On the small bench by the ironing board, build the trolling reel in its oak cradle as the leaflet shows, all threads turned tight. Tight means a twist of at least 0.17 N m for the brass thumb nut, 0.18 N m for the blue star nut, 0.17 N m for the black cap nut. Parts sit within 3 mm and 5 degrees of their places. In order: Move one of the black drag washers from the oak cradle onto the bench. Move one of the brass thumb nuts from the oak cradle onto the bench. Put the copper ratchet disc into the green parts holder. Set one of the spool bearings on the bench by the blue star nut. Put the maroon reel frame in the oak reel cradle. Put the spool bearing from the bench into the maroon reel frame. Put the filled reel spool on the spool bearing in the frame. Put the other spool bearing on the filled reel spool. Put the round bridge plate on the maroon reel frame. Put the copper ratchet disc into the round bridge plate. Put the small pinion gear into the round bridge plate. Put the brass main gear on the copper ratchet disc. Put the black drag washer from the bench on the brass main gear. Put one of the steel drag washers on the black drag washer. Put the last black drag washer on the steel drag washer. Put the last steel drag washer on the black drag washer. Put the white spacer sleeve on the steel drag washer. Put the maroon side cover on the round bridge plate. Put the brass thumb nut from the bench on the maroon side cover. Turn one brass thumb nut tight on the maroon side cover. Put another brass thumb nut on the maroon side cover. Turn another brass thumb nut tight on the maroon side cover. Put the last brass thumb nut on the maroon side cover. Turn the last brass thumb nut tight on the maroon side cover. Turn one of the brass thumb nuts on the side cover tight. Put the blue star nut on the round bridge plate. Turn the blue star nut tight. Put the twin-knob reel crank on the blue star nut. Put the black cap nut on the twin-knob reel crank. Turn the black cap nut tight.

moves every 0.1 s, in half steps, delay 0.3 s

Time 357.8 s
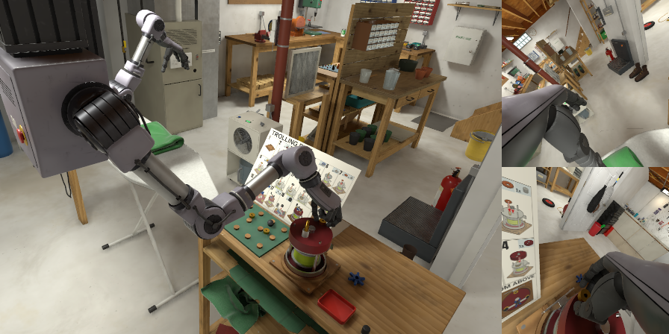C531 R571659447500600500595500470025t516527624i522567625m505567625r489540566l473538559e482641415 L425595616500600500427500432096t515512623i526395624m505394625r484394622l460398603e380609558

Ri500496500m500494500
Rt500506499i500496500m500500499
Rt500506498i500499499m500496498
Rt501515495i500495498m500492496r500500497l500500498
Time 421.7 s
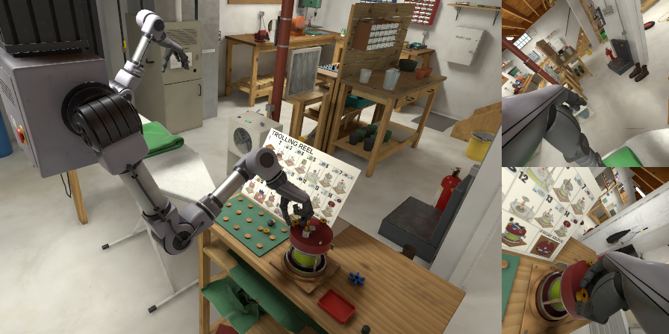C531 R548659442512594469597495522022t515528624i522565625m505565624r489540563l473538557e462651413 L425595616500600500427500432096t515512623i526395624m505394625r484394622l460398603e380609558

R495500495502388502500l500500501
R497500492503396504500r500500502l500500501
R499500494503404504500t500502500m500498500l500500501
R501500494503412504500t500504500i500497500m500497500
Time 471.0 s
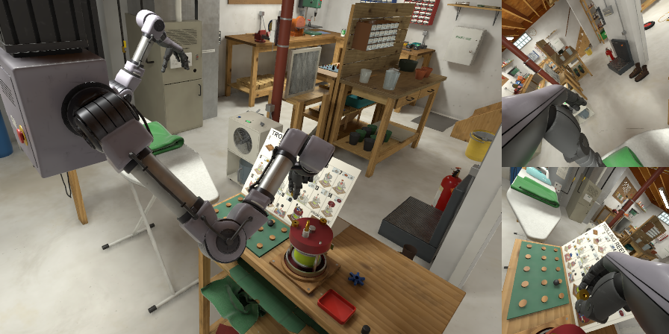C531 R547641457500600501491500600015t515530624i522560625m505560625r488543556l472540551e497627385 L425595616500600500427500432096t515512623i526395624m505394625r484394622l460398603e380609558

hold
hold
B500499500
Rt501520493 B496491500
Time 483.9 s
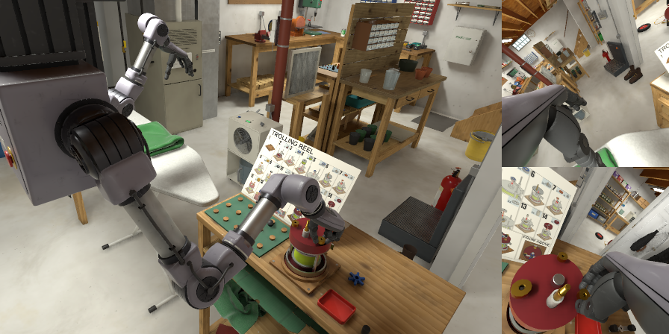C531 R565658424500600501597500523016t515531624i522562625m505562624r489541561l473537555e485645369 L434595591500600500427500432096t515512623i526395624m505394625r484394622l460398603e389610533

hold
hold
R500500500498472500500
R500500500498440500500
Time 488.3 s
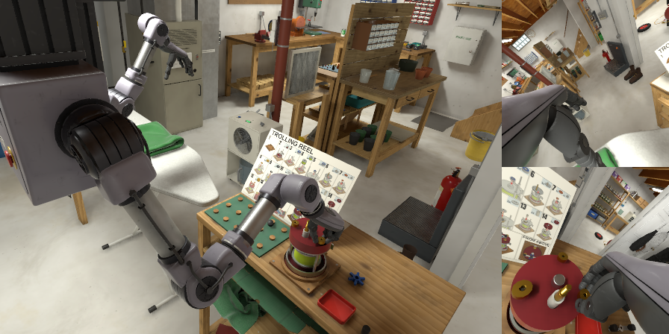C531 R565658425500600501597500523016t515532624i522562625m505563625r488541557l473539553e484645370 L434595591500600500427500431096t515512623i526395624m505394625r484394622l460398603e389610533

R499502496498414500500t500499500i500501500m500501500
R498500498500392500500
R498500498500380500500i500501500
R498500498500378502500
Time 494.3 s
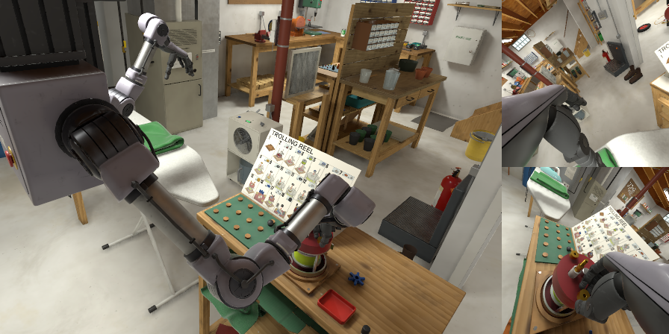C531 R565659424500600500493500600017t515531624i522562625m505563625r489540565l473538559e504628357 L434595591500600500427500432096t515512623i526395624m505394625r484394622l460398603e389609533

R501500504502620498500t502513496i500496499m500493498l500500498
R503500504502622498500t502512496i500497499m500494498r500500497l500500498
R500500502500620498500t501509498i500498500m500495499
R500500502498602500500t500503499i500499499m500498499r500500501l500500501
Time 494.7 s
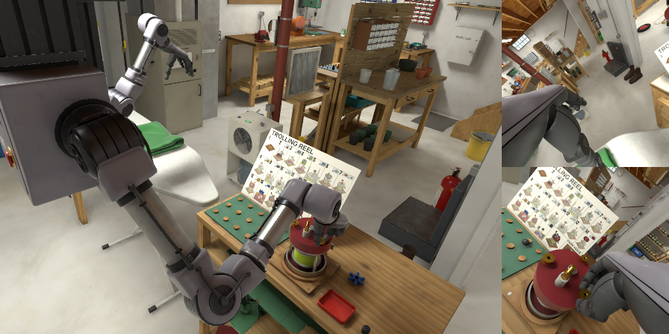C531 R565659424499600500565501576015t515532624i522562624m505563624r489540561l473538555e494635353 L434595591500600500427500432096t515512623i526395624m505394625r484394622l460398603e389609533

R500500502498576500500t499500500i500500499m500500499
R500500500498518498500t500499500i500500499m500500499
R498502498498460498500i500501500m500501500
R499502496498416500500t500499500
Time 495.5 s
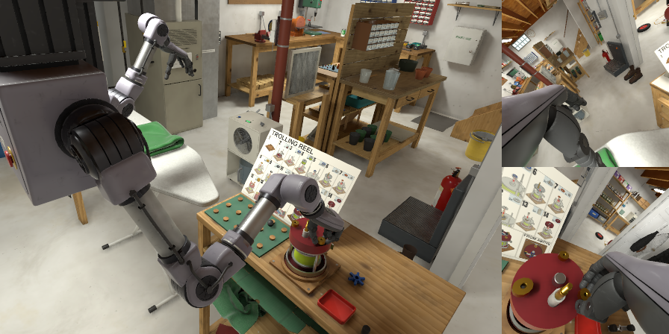C531 R565659424500600499591500541019t515530624i522564624m505565625r489540561l473538555e484645371 L434595591500600500427500432096t515512623i526395624m505394625r484394622l460398603e389609533

R499496496502382502500t501501500i500503501r500500505l500500504
R500496498504398501500t501500500i500500501m500498500
R500496500504426501500t501503500i500502501m500499500
R500498502502484502500t501511497i500497499m500496498r500500499l500500499
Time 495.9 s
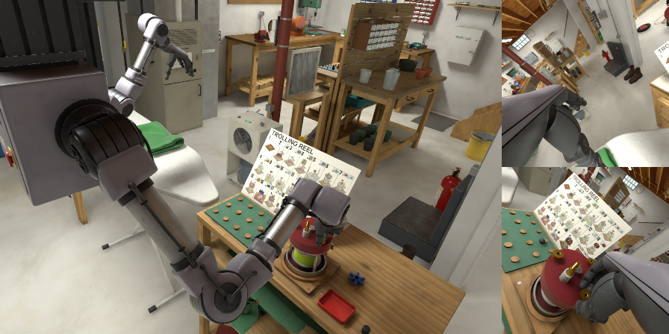C531 R564659424501600498527501596020t514530624i522564624m505565625r489540561l473538556e497632352 L434595591500600500427500432096t515512623i526395624m505394625r484394622l460398603e389609533

R500500502500540502500t501519494i499493498m500493497r500500497l500500497
R500502500498586502500t501520493m500493497
R501500504500610500500t501516495m500493498r500500497l500500498
R501500504500622498500m500492498r500500497l500500498
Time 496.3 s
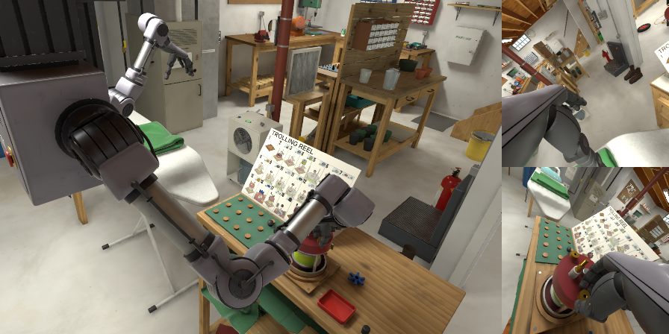C531 R565659424500600500493500600018t516531624i522564624m505563624r489540565l473538558e504628357 L434595591500600500427500432096t515512623i526395624m505394625r484394622l460398603e389609533

R503500504502622498500t501513496l500500498
R503500504500620498500t501512496i500497499r500500497l500500498
R502500502500618500500t501509497i500498499m500495498
R502500500498602500500t500503499i500499500m500498499r500500501l500500501
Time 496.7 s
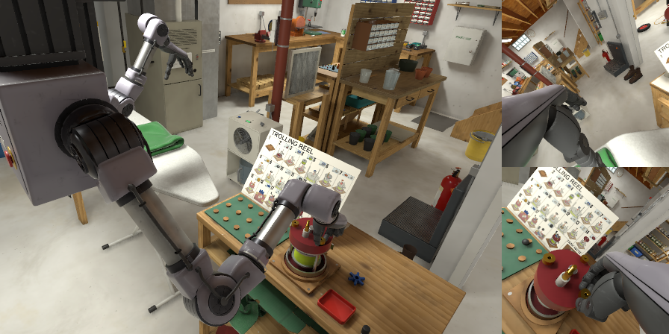C531 R564659424499600500566501575015t515533624i522562624m505564625r489540561l473538555e494635353 L434595591500600500427500432096t515512623i526395624m505394625r484394622l460398603e389609533

R502500500496578501500t499500500i500501500m500501500
R500500500496546501500t500499500
Ri500501500m500501500
Rt500499500i500501500
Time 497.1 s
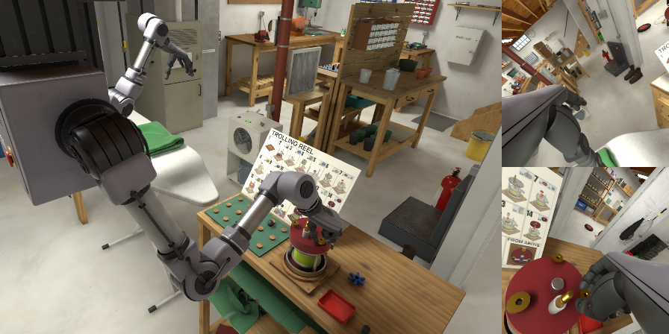C531 R565659425500600502600500508016t516532624i522562624m505564625r489540559l473537555e483647376 L434595591500600500427500432096t515512623i526395624m505394625r484394622l460398603e389610533

hold
hold
R500502498500472500500
R500502498500440500500
R499500496500408500500
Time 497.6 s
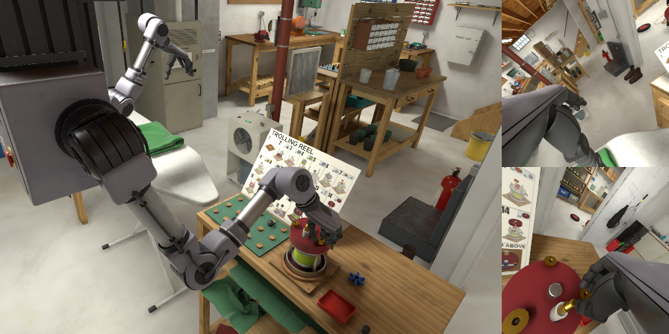C531 R565659425500600500600500495019t515531624i522564624m505566625r489540561l473538555e481647384 L434595591500600500427500432096t515512623i526395624m505394625r484394622l460398603e389609533

R498498500500388500500
R498498498502380500500
R498498498502380502500
R499498496502378502500i500499500
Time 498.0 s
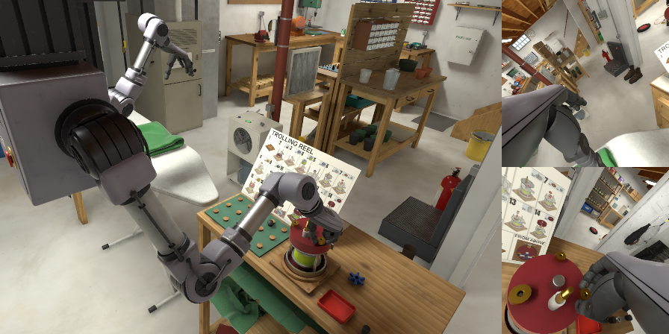C531 R565659424500600499595500532020t515531624i522564624m505566625r489540561l473538555e484645371 L434595591500600500427500432096t515512623i526395624m505394625r484394622l460398603e389609533

R500498498504382501500i500503501m500501500r500500505l500500504
R500496498504396501500t500506498i500500501m500497499
R500496500504424501500t501514496i500496499m500493498r500500501l500501501
R500498502502482502500t502521493i499491497m500490496r500500497l500500497
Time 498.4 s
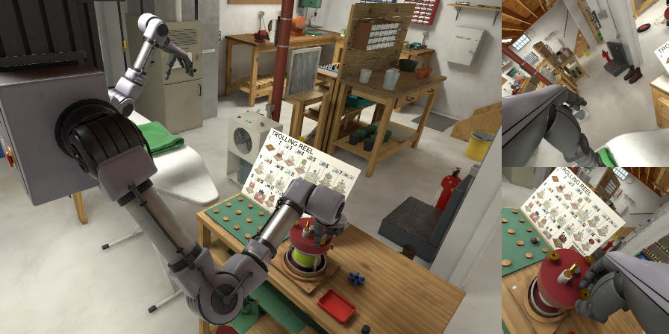C531 R564659424500600498538502593020t515530624i522564624m505566625r489540561l473538555e497632352 L434595591500600500427500432096t515512623i526395624m505394625r484394622l460398603e389609533

R501498504500542500500t501519494m500492497r500500497l500500497
R501500504500586500500t501517494m500492497r500500497l500500498
R501498504502610500500t501515495i500496499r500500497l500500498
R501498504502618500500t500514495i500497499l500500498
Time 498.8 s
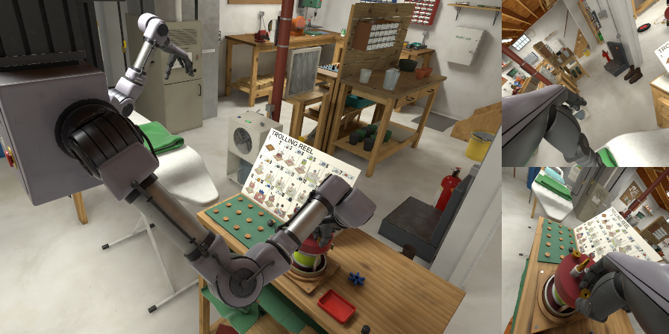C531 R565659423500600500488500599015t516533623i522562624m505564624r489540563l473538557e504628357 L434595591500600500427500432096t515512623i526395624m505394625r484394622l460398603e389609533

R503498504500622498500t500513496m500493498r500501497l500501498
R504498501500622498500t500512496i500497499l500501498
R504498501500620498500t500509498i500498500m500495499
R502498500498604500500t500503499i500499500m500498499r500499501l500499500
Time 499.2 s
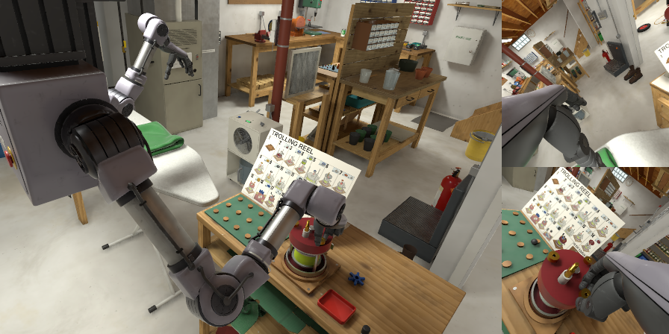C531 R564659424499600500556500583014t516534623i522562624m505564624r489540559l473538554e494635352 L434595591500600500427500432096t515512623i526395624m505394625r484394622l460398603e389609533

R502498500496574501500t500500499i500500499m500500499l500499501
R502500498496516501500t500499499i500500499m500500499
R500500498498460500500t500499500i500501500m500501500l500500501
R499500496498414500500
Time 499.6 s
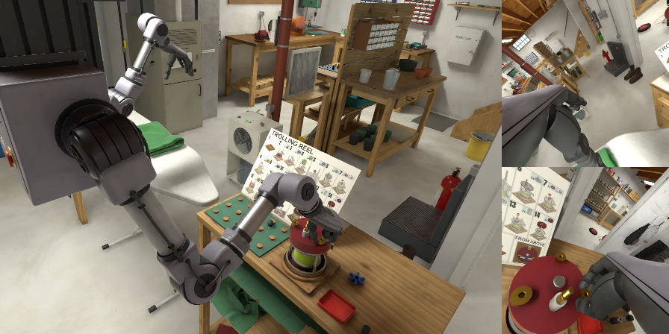C531 R565659425500600502599500514015t516534624i522563624m505565625r488541558l473539553e482647376 L434595591500600500427500431096t515512623i526395624m505394625r484394622l460398603e389610533

R498500498500390500500
R498500498500380500500
R497500496500374500500t500501500m500499500
R500500498502378502500i500499500
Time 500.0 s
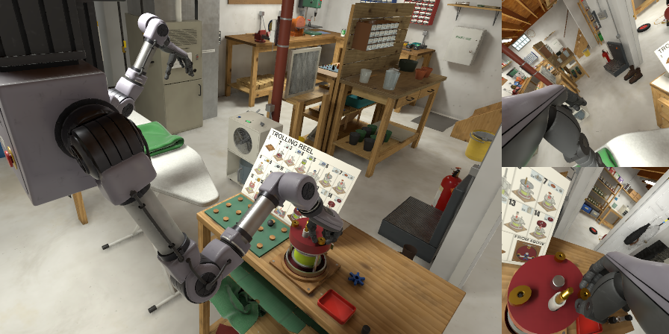C531 R565659424500600500595500532019t516531624i522564624m505566625r489540559l473538554e484645371 L434595591500600500427500432096t515512623i526395624m505394625r484394622l460398603e389609533

R500498498505382503500t499500500i500503501r500500507l500500506
R500496500505396503500t499499500m500501500
R498496500504420501500t500507498i500499500m500497499r500500505l500500503
R498498502502482502500t501515495i499493498m500493497r500501498l500500498
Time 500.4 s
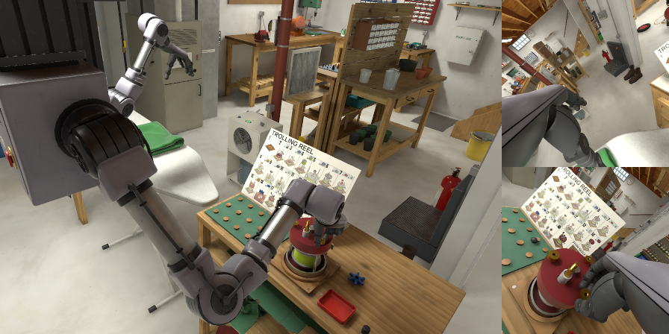C531 R565659424501600498538502593019t516531624i522564624m505566625r489540559l473538554e497632352 L434595591500600500427500432096t515512623i526395624m505394625r484394622l460398603e389609533

R500500502500540500500t501520493i499490497m500491496r500500497
R498500502500586500500m500493497r500500497
R499500504500610500500t501517495i500496499m500492498r500500497l500500498
R501500504502620500500t501515495l500500498
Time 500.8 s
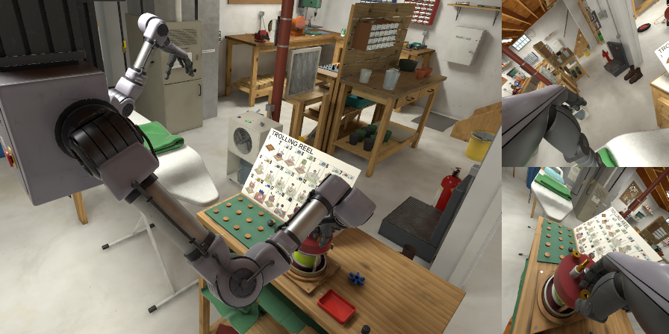C531 R565659424500600500489500599017t516532624i522563625m505564624r489540565l473538558e504628357 L434595591500600500427500432096t515512623i526395624m505394625r484394622l460398603e389609533

R503498504502620500500r500500497l500500498
R502500502500622498500t501513496i500497499m500493497r500501497l500500498
R502500502498618500500t501509497i500498499m500495498r500500498
R502500500498604500500t500503499i500499500m500498499r500500501l500501500
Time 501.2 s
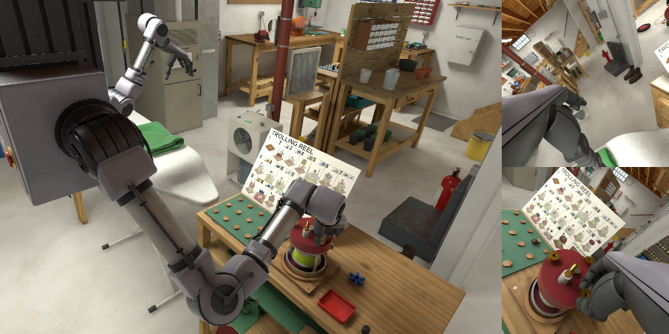C531 R564659424499600500556501583014t516534623i522562624m505564625r489540560l473538555e494635353 L434595591500600500427500432096t515512623i526395624m505394625r484394622l460398603e389609533

R502500500498574500500t500499500i500499500m500499500l500500501
R500500498496518501500i500501500m500501500r500500502
R500500498496458501500t500499500
R499502496498414498500i500501500m500501500
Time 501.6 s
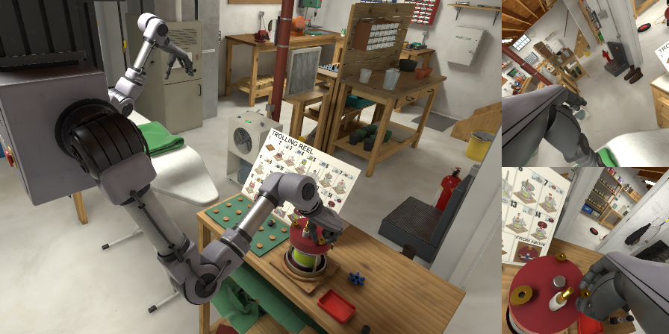C531 R565659425500600502599500515015t516534623i522563624m505565625r488541558l473538554e482647376 L434595591500600500427500431096t515512623i526395624m505394625r484394622l460398603e389610533

R498502498500390500500t499499500
R498500498500378500500
R498498498500374502500m500499500
R497498496502376502500
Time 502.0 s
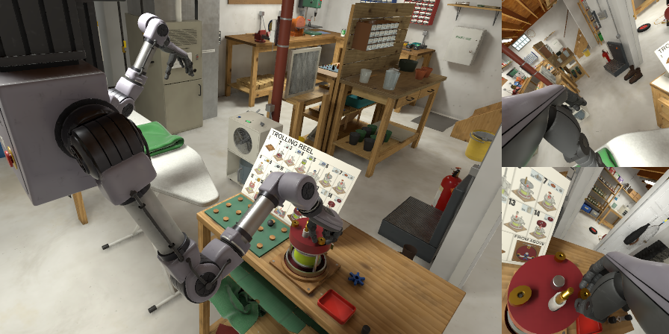C531 R565659424500600500595500531019t517531624i522564624m505566625r489541560l473538555e484646371 L434595591500600500427500432096t515512623i526395624m505394625r484394622l460398603e389609533

R500498498504380501500t499499501i500501501r500499506l500500505
R500498498504394501500t499498501i500502501
R500496500502422502500t500507499i500498500m500496499r500500504l500500503
R500498500502480502500t501517495i499492498m500492497r500501498l500501498
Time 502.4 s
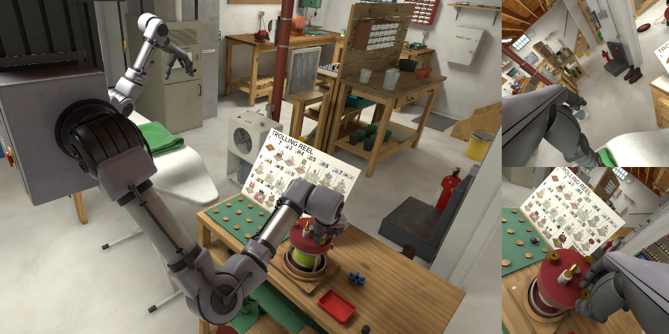C531 R564659424500600498538501592019t516531624i522564624m505566625r489541560l473538555e497632352 L434595591500600500427500432096t515512623i526395624m505394625r484394622l460398603e389609533

R500500502500542502500t502519494i499491497m500491497r500500497l500500497
R498502502500586502500t501515495i500495498m500494498r500500497
R499500504500608500500t501512496i500497499r500500497l500500498
R498500502500616500500t501510497i500498500m500495499l500500498
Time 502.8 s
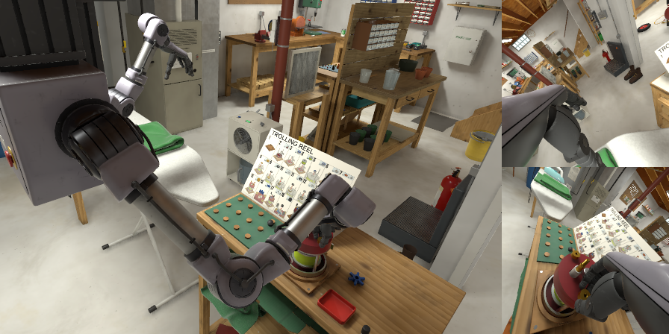C531 R565659424501600500489500599017t516531624i522562625m505563624r489540565l473538558e504628357 L434595591500600500427500432096t515512623i526395624m505394625r484394622l460398603e389609533

R501500504502620500500t500508498m500494498r500500497l500500498
R502500502500622498500t500507498m500495498r500501497l500501498
R502500502498618498500t500505499i500498500m500496499r500500498
R500500500498604500500t500502500i500499500m500499500r500500501l500500501
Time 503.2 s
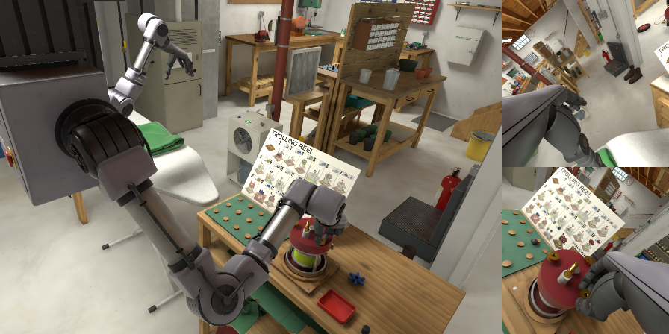C531 R564659424499600499556501583015t515533624i522562624m505564625r489540561l473538555e494635353 L434595591500600500427500432096t515512623i526395624m505394625r484394622l460398603e389609533

R500500500498582500500t500501500i500501500m500501500
R500502498496546501500t501500500r500500502
Rt500499499i500501499m500501499
Ri500501500m500501500
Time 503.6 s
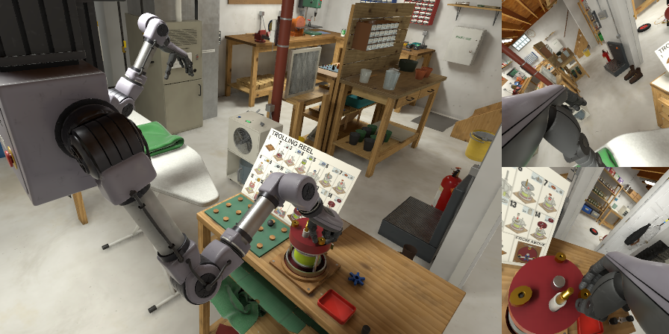C531 R565659425500600502599500515016t515532624i522562625m505565625r488540558l473539554e482647376 L434595591500600500427500431096t515512623i526395624m505394625r484394622l460398603e389610533

Rt500498500i500501500
Ri500501500
R500500500500500500500t500499500
R500500500500496500500m500499500
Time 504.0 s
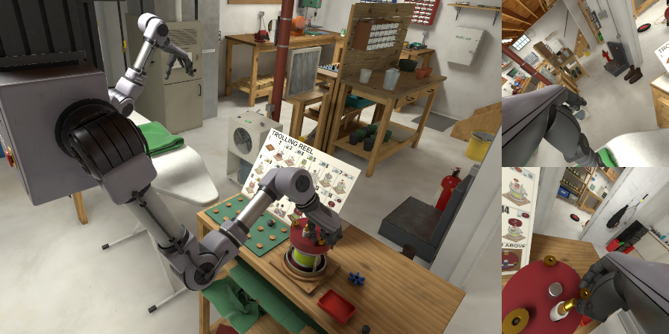C531 R565659424500600500600500495019t516531624i522565625m505567625r489540560l473538555e481647383 L434595591500600500427500432096t515512623i526395624m505394625r484394622l460398603e389609533

R498500500500472500500
R498500500500440500500
R500500498500410500500i500499500
R500500498500388500500
R498500498502378500500
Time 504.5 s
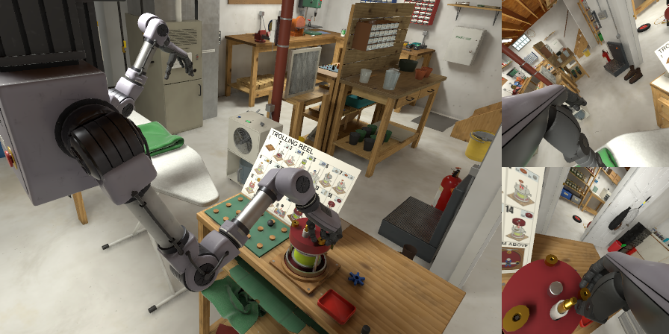C531 R565659425500600500600500502021t516530624i522566625m505567625r489540560l473538555e481647381 L434595591500600500427500432096t515512623i526395624m505394625r484394622l460398603e389609533

R498498498502380502500t500499500r500500501l500500501
R497498496502380502500
R500498498502384502500t499499501m500498500r500500506l500499504
R500498498504398501500i500501500m500499500
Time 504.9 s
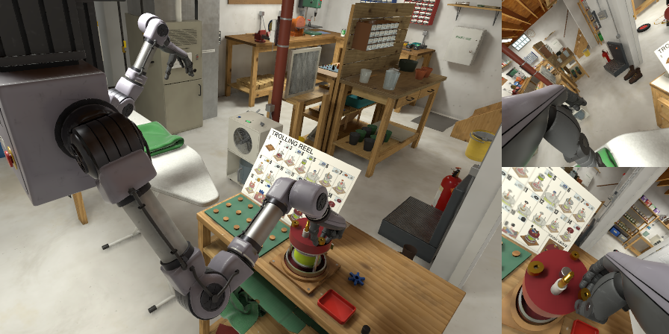C531 R565659424500600499573501569020t516530624i522565625m505566625r489540560l473538555e490639358 L434595591500600500427500432096t515512623i526395624m505394625r484394622l460398603e389609533

R500498500504422501500t500508498i500497499m500496498r500500502l500500502
R500498500502482502500t502518495i499492498m500492497r500500497l500501498
R500500502500542502500m500492497r500500497l500500497
R498502502498588502500r500500497l500500498
